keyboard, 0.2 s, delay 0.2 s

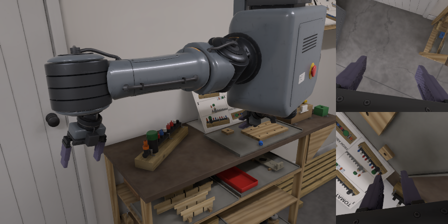R 347 566 1294, -35 65 67, -13 68 -72, 34. L -284 423 746, -33 94 8, 73 21 65, 94. Base. Camera 692, -2 36 93, 100 5 0

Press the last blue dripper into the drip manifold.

R> d11 f4 s4 k3 e10 j5
